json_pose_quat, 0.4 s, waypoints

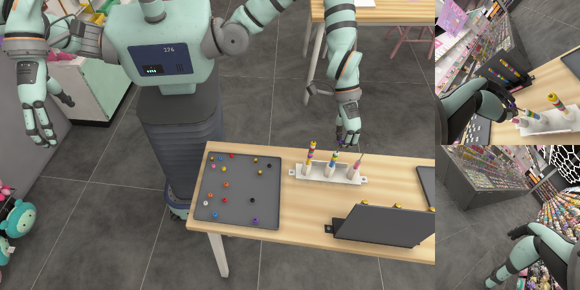R 527 -84 1250, 0 0 -100, 100 0 0, 81, tips 13 -10 103, 18 89 104, 3 90 105. L 385 523 984, 0 0 -100, -96 -29 0, 9, tips 13 -29 105, 20 -51 105, 6 -50 106. Base. Camera 866 248 1592, -62 -9 -78, -3 100 -9
{"right": {"position": [0.527, -0.084, 1.250], "rotation": [0.001, -0.707, -0.707, -0.001], "gripper": 0.081, "thumb": [0.013, -0.010, 0.103], "index": [0.018, 0.089, 0.104], "middle": [0.003, 0.090, 0.105]}, "left": {"position": [0.385, 0.523, 0.984], "rotation": [0.000, 0.805, -0.594, -0.001], "gripper": 0.009, "thumb": [0.013, -0.029, 0.105], "index": [0.020, -0.051, 0.105], "middle": [0.006, -0.050, 0.106]}, "base": [0.000, 0.000, 0.000]}

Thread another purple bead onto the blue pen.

{"right": {"position": [0.527, -0.084, 1.251], "rotation": [0.000, -0.707, -0.707, 0.001]}, "left": {"position": [0.385, 0.523, 0.955], "gripper": 0.005, "thumb": [0.012, -0.031, 0.104], "index": [0.020, -0.050, 0.105], "middle": [0.006, -0.048, 0.105]}}
